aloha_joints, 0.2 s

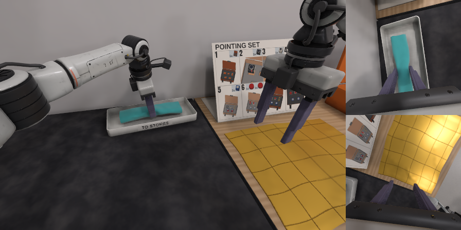R joints 107 32 -90 80 -77 101 -75, 517 -181 142, 0 0 -100, -83 -56 0, 70. L joints 93 18 -89 45 -94 80 -37, 691 189 40, 25 -4 -97, -88 -43 -21, 40. Torso joints 253. Base. Camera 157 14 418, 80 13 -59, 16 -99 0
[1.622, 0.311, -1.553, 0.784, -1.641, 1.390, -0.647, 0.31, 1.870, 0.564, -1.572, 1.399, -1.345, 1.767, -1.308, 0.55, 0.253, 0.000, 0.000, 0.000]

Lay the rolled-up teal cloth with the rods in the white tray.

[1.605, 0.290, -1.554, 0.733, -1.644, 1.368, -0.677, 0.26, 1.870, 0.565, -1.572, 1.401, -1.344, 1.767, -1.308, 0.55, 0.253, 0.000, 0.000, 0.000]
